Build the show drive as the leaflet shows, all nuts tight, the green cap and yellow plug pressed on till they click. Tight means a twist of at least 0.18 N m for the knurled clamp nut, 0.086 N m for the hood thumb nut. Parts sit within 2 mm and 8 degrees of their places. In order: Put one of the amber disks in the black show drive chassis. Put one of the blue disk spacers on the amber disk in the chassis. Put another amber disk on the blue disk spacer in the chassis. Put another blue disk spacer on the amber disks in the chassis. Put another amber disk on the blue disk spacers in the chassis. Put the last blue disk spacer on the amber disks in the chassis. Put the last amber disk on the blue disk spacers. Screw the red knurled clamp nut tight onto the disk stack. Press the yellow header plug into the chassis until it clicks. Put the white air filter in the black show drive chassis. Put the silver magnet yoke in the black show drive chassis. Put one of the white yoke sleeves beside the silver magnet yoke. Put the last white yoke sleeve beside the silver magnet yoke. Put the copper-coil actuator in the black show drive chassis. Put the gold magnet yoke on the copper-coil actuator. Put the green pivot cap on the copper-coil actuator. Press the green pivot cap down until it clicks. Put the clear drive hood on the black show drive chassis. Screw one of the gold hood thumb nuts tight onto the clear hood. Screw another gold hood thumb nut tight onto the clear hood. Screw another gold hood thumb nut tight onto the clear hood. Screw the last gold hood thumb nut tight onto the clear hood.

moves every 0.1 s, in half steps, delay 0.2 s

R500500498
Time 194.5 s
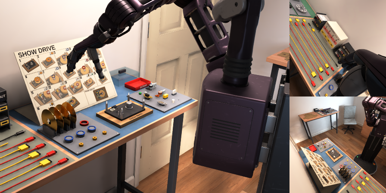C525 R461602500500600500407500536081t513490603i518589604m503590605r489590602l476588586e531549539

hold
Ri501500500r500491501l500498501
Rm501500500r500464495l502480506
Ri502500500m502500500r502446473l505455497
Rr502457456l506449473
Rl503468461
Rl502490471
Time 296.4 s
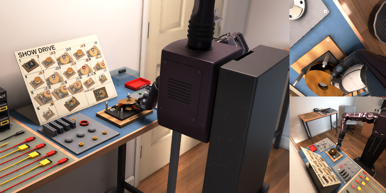C525 R500676611418529549522595480000t512536604i520544605m503544605r491536547l482535543e584604587

R500508500
R500504498
Rm500488493
hold
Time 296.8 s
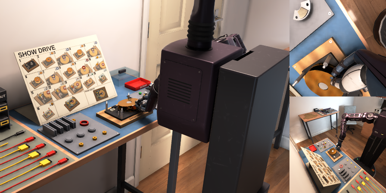C525 R500677611419530550527595487000t512536604i520544605m504544605r491536547l482535543e583606588

hold
hold
Rt499521490i497488494m500491495
Rt499508497i499495498m500496498
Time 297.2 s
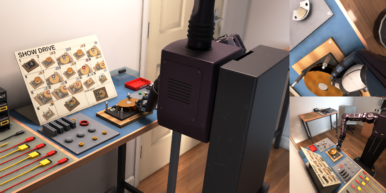C525 R500678611419530550527595486000t512536604i520544605m505544605r491536547l482535543e583606587

Rt500499500i500501500m500501500
Rt500497500i500503500m499502500
Rt500496500i500505500m500504500
Rt500494500i500507500m500506500r500500501l500498502
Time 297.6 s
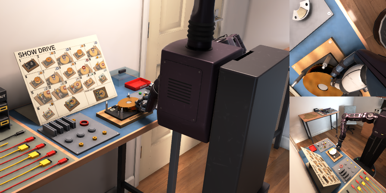C525 R500678611419530550527595486000t512534604i520544605m505545605r491536547l482535543e583606587

Ri500505500m500506500r500498505l500499504
Rt501496500r500499504
Rr500499506l500501503
R504496496l501499503
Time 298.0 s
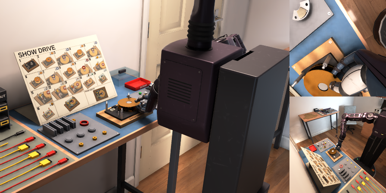C525 R500678611419530550527595486010t512528604i520551605m505551605r492535550l482533545e583606587

R508492492r500499504
R516494488r500500502l501499502
R520494486r500500501
R522484486m500499500l500500501
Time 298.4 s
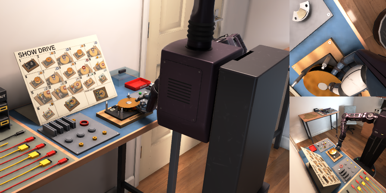C525 R501677610418530550527595486012t513527604i520551605m505552605r492534555l482533549e585605587

R518470488
R514458490
R510454492
R504468494
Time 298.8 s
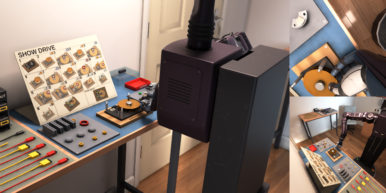C525 R505674608418530550527595487012t513527604i520551605m505552605r492534555l482533550e588602586

R500486496
hold
hold
hold
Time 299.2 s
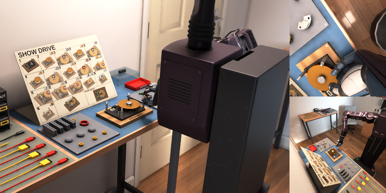C525 R507667607419530550527595486012t513527604i520551605m505552605r492534555l482533550e591599584

R500494498e500490500
R500484498e500480502
R500472498e500468500
R498460498e502460500
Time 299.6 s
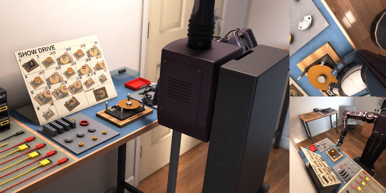C525 R507667607418530550527595486012t513527604i520551605m505552605r492534555l482533550e591599584

R500448498e504452498
R498442498e506450498
R498446498e504452498
R498452498e502454500
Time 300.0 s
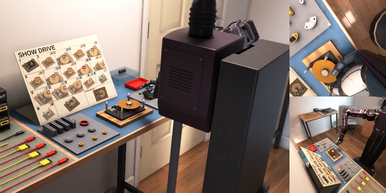C525 R507658607419530550527595487012t513527604i520551605m505552605r492534555l482533550e592591584

R498456498e502456500
R498458500e502458500
R498462498e500460500
R498458498e502458500
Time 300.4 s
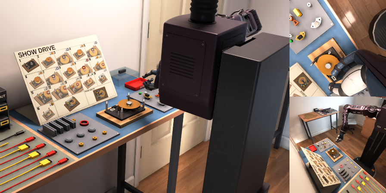C525 R507648607419530550527595486012t513527604i520551605m505552605r492534555l482533550e592582584

R498458498e502458500
R500460498e502458500
R500462498e502460500
R498462498e502462500
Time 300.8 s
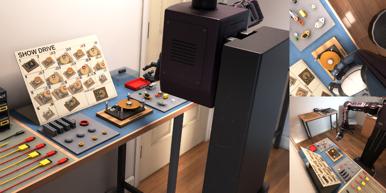C525 R507640607418530550527595487012t513527604i520551605m505552605r492534555l482533550e592574584

R498466498e502466500
R498468498e500468500
R498468498e502468498
R498468498e502466498
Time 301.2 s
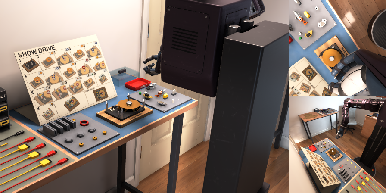C525 R507632607419530550527595487012t513527604i520551605m505552605r492534555l482533550e592565584

R500464498e500462500
R500468498e498460500
R498478498e498472502
Re498488500
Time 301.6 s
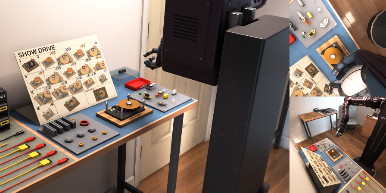C525 R507625607418530550527595487012t513527604i520551605m505552605r492534555l482533550e592557584

hold
hold
hold
B499499503
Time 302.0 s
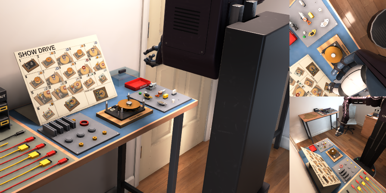C525 R507624607418530550527595486012t513527604i520551605m505552605r492534555l482533550e591556585

B498496509
B497492517
B496488525
B494484533
B492480541
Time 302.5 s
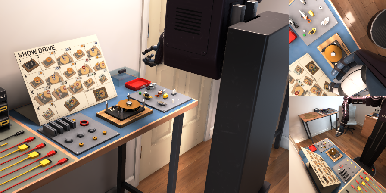C525 R504624607417530547527595488012t513527604i520551605m505552605r492534555l482533550e589556588

B491477548
B491474554
B490470561
B489468566
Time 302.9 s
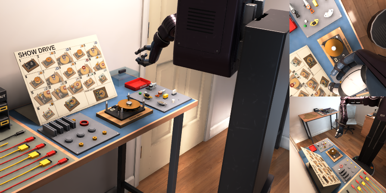C525 R497624607412530538528595490012t513527604i520551605m505552605r492534555l482533550e584556595

B489465571
B488463577
B488461580
B487460583
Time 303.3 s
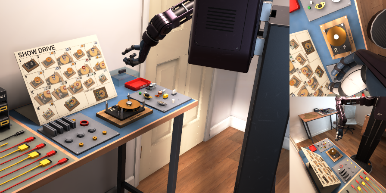C525 R482624603406530518530595497012t513527604i520551605m505552605r492534555l482533550e567556613

B487459584
B486458587
B487457587
B487458587
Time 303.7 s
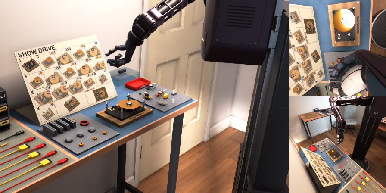C525 R469624596405530498530595503012t513527604i520551605m505552605r492534555l482533550e552556622

B487459584
B487460582
B487461580
B488463576
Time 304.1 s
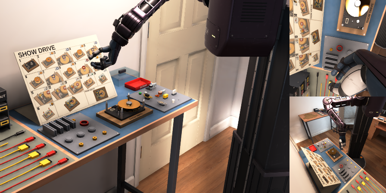C525 R455624585408530474528595510012t513527604i520551605m505552605r492534555l482533550e529556631

B488465572
B489467568
B490470564
B491473556
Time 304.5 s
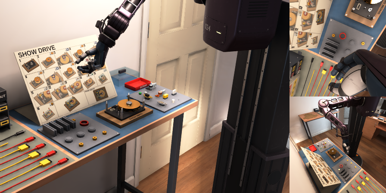C525 R445624570417530452525595517012t513527604i520551605m505552605r492534555l482533550e502556634

B491476550
B492479543
B494483536
B495487528
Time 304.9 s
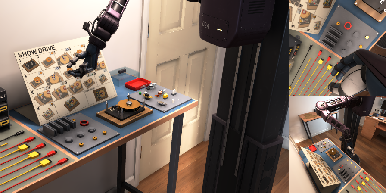C525 R440624561425530441522595521012t513527604i520551605m505552605r492534555l482533550e491556632

B497491520
B498495511
hold
hold
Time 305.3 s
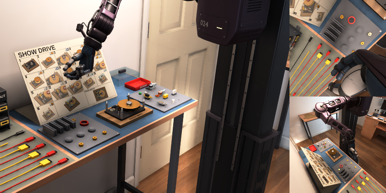C525 R438624555431530434520595522012t513527604i520551605m505552605r492534555l482533550e482556630

hold
hold
R498498494498500502500
R496496486492498504500
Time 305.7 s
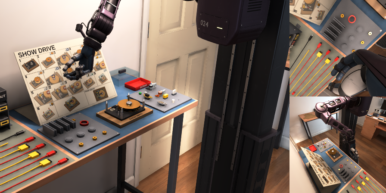C525 R438624554431530434520595522012t513527604i520551605m505552605r492534555l482533550e482556630

R494494472486494506500
R494492460480492508500
R496490446474486508500
R502488438468480506500e486506484
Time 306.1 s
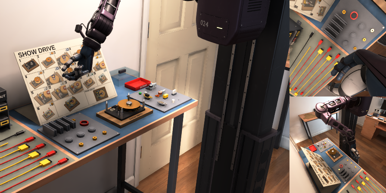C525 R437623552432525432517597518012t513527604i520551605m505552605r492534555l482533550e481556630

R514490432466474504500e484506480
R530496428468466500500e482510476
R550506428472456492500e482514474
R568518436482448484500e482514472
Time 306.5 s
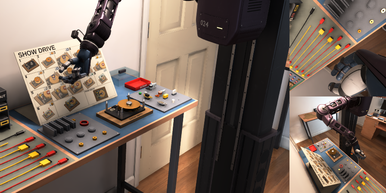C525 R438621538443504418512599497012t513527604i520551605m505552605r492534555l482533550e478559625

R586534450492440478500e480512468
R594550472506438474500e480510466
R600572500526434472500e480508466
R594586532544438472500e480508464
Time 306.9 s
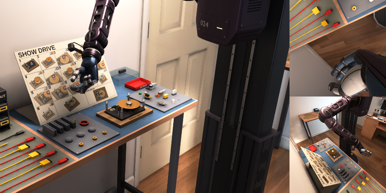C525 R454625526476499403526596492012t513527604i520551605m505552605r492534555l482533550e474561618

R580596564562442478500e480506462
R556598592576448486500e480504460
R524592614586456496500e482504460
R494578626590466508500e484504462
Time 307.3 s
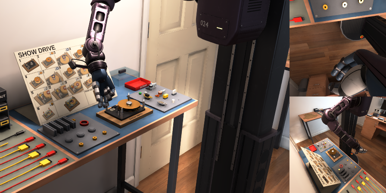C525 R472644534519532407537585537012t513527604i520551605m505552605r492534555l482533550e470563611

R466560630590474518500e484500462
R444538622584482528500e486498466
R430518610576486536500e488500468
R426500590566490540500e492502474
